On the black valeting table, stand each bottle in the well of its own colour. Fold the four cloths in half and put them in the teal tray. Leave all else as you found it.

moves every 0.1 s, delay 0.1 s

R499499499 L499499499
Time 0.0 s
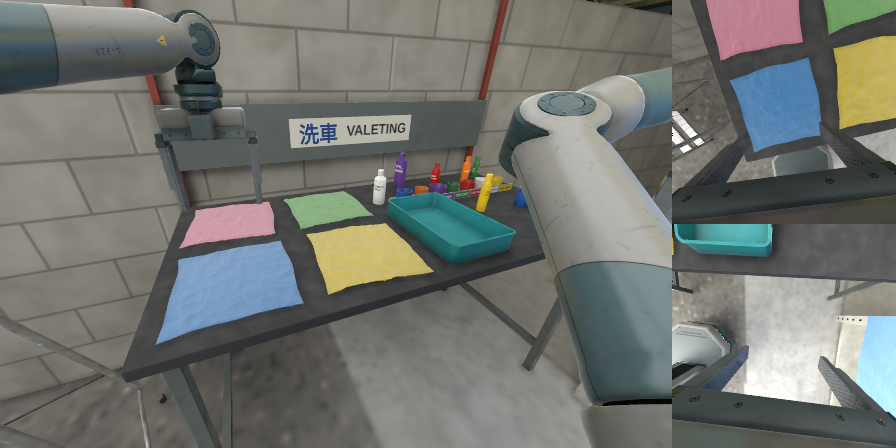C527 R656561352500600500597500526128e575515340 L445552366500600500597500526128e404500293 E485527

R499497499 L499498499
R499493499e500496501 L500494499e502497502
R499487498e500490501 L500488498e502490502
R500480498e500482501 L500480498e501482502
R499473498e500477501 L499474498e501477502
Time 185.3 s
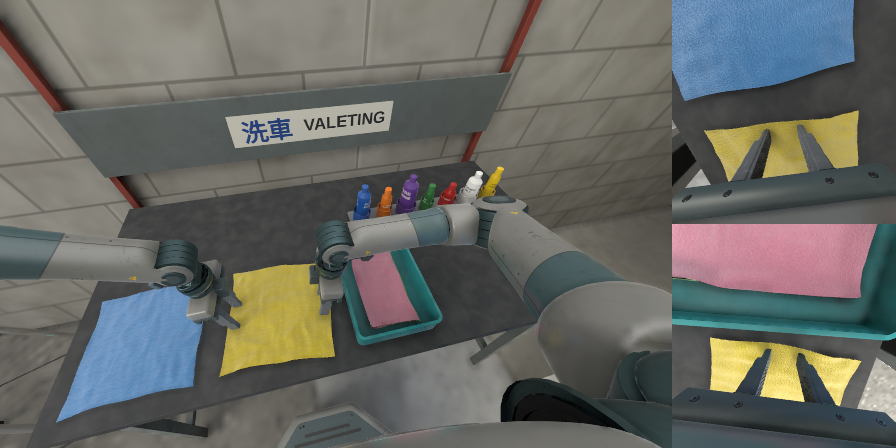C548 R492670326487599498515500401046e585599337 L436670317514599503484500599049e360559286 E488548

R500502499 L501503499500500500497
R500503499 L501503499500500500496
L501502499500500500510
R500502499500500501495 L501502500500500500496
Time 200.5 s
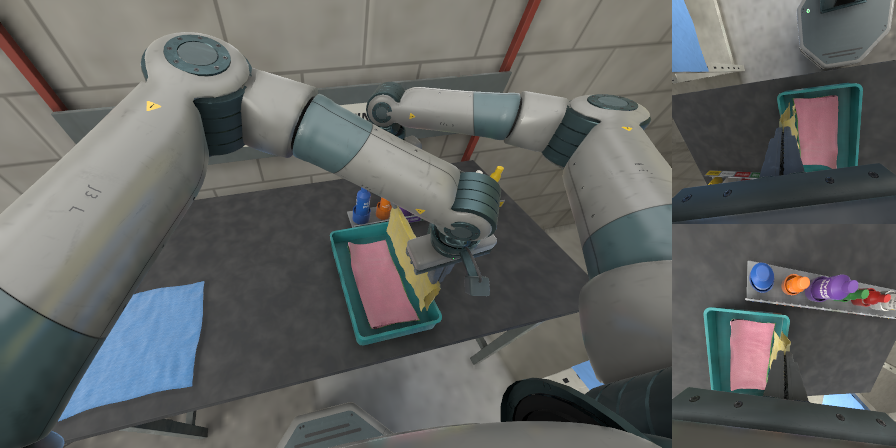C548 R543624375523597491596479521002e602552342 L555624319517597518404521479002e465530321 E488548

R499519500 L499519500
R498522499501500499500 L498522500500500499500e502513502
R496523499 L496524500
R493523498501499498500 L493523499500500498500
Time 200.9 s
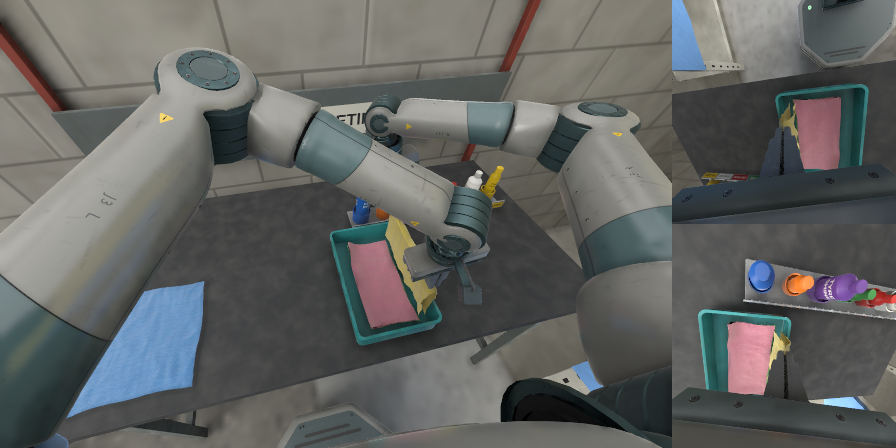C548 R543630376524597491595478521002e602555343 L555630320518597519405522479002e465534322 E488548

R489521497 L490521497501500498500
R485519496501499497500 L486519496501500497500
R483517496501500497500 L483517495501500497500
R482515495501500497500 L482516495501500497500
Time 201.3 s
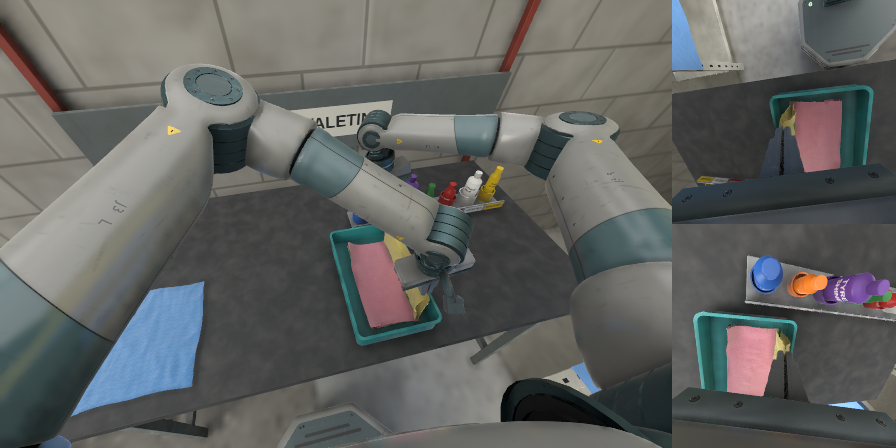C548 R540638375526596492595476521002e598559344 L552637319520596519405524479002e463538323 E488548

R482515495501500497500 L481516495501500497500
R482516495501500497500e476508507 L482516495500500497500
R482516495501500497500 L482516495500500497500
R482515495501500497500 L482516495500499496500
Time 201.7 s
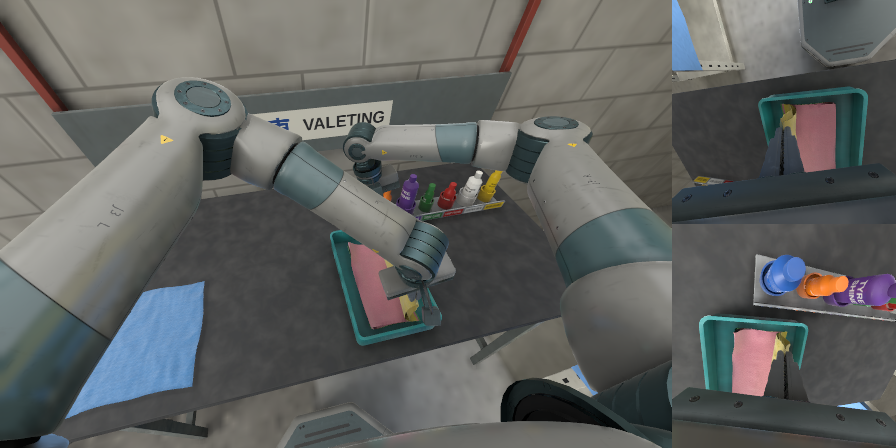C548 R534643374529595493594473521002e591562346 L547643318523595520406527479002e458542324 E488548

R482515495501500496500 L481516495501500496500
R482515495501500496500 L481516495501500496500e480515502
R482516495501500496500 L482515494501500496500
R482516495501500496500 L482516495501500497500
